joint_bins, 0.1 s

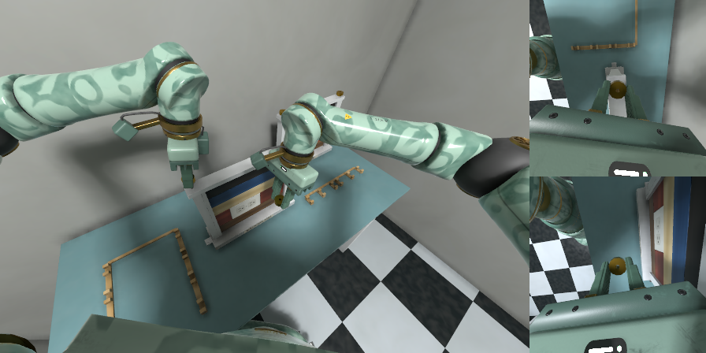R joints 90 18 -85 100 -118 105 -86, 405 1 254, -15 15 -98, 71 70 0, 27. L joints 102 45 -85 118 -134 139 135, 391 217 324, -9 20 -97, 91 41 0, 27. Torso joints 350. Base. Camera 141 9 625, 67 8 -74, 12 -99 0

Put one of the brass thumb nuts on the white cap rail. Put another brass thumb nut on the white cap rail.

134 130 129 117 132 132 122 46 128 128 128 128 128 128 128 47 128 128 128 128
